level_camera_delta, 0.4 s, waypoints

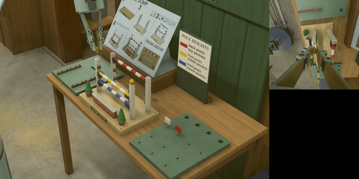R -184 868 1648, 14 94 -30, 92 -2 39, 18. Camera 1938, 0 56 83, 100 1 0

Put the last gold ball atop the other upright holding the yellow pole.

R498512499499502501482
